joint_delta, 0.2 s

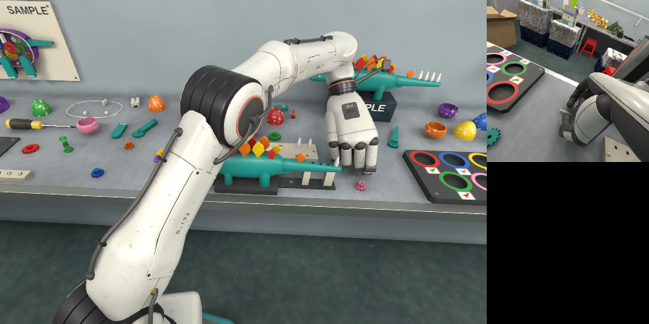R joints 45 41 59 -78 128 104, 394 -547 8, -4 -28 -96, -99 16 -1, 6, tips 24 47 155, 25 87 157, 9 61 106, -14 57 94, -30 55 85. Torso joints 261. Base. Camera -119 -170 491, 75 -10 -65, -12 -99 1

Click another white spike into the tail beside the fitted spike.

R500501505507490510500t500500500i500499500m500500500r500500500l500500500
